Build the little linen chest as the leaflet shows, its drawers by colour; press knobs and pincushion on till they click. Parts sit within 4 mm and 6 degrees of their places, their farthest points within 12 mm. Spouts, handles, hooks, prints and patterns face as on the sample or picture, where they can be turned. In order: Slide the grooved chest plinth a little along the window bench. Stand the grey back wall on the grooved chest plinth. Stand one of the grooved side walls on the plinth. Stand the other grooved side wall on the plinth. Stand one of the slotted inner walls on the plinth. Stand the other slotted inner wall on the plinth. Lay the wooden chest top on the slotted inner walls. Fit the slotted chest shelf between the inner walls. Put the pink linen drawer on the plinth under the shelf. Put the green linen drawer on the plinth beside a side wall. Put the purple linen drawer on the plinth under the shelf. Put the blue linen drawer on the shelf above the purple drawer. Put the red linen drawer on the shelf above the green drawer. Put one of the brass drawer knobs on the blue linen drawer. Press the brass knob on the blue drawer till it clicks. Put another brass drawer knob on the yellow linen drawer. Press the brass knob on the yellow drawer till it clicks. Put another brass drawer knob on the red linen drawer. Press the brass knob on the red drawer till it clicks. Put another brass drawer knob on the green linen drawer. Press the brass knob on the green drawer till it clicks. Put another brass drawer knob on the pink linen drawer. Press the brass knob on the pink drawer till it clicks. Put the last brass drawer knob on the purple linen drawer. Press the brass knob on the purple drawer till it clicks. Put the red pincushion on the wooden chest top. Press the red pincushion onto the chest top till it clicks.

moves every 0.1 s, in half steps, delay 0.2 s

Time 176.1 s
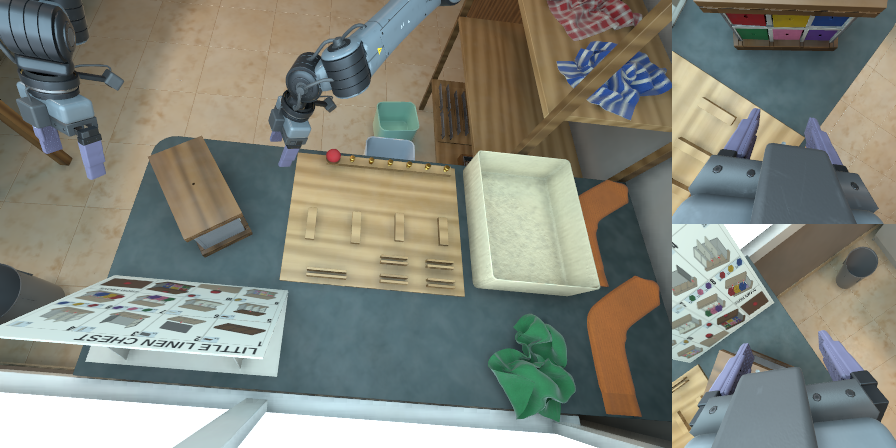C567 R389628334477588458413500548094e364590437 L476662367468594488466501594066e557590424

R500462500e500460500 L500460500e500460500
R500460500e500460500 L500462500e500460500
R500462500e500460500 L500462500e500460500
R500464500e500460500 L500464500e500460500
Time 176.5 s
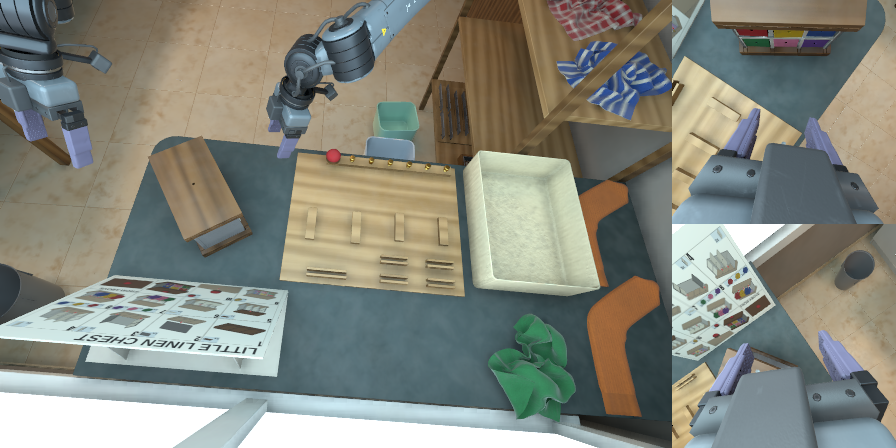C567 R389619334477588458413500548094e364581437 L476653367468594488466501594066e557581424

R500470500e501460501 L500470500e499460501
R500482500e501472501 L500482500e499472501
Re501490501
hold
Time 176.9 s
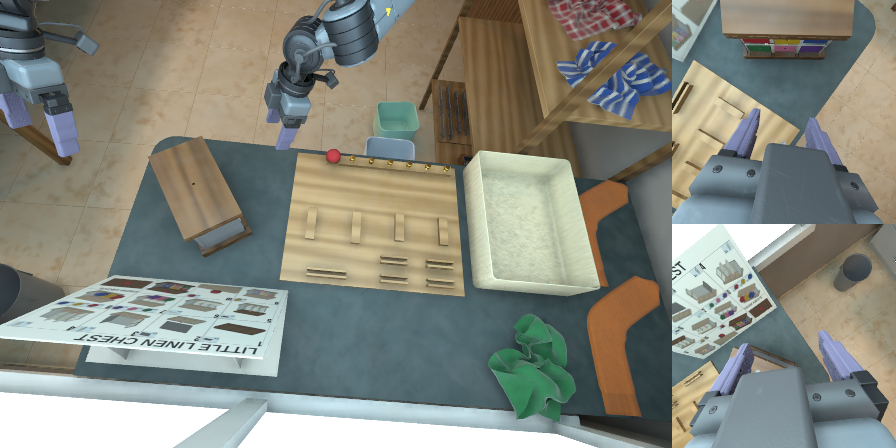C567 R389612334477588458412500548094e364573438 L476645367468594488466501594066e557573424

hold
hold
hold
B502498501
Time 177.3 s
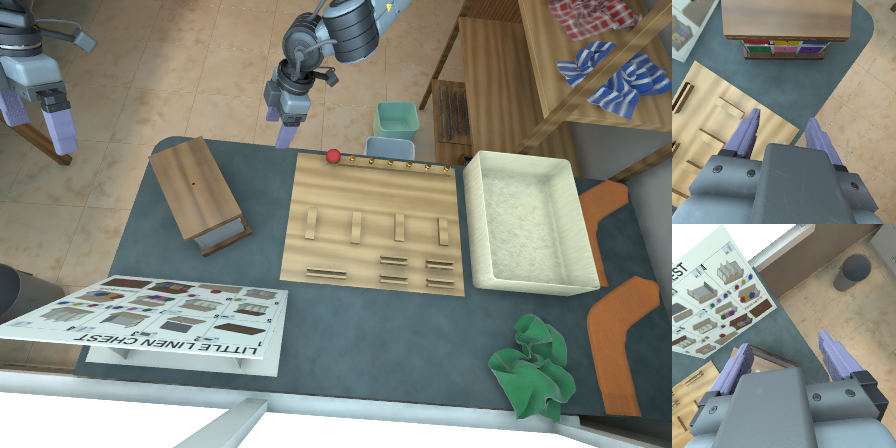C567 R389612334477588458413500548094e364573438 L476645367468594488466501594066e557573424

B507492505
B514482510
B522472515
B528464520
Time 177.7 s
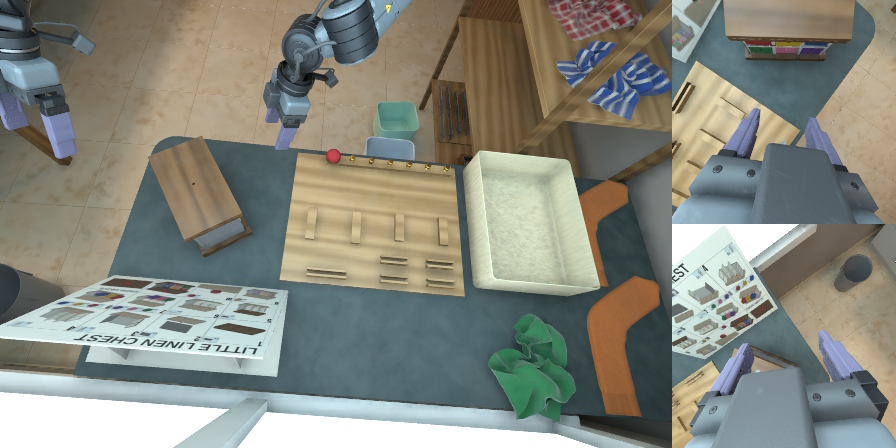C567 R388612329478588458412500547094e361573433 L475645364468594487464500593066e554573422

B534458524
B537453526
B539451527
B539452528
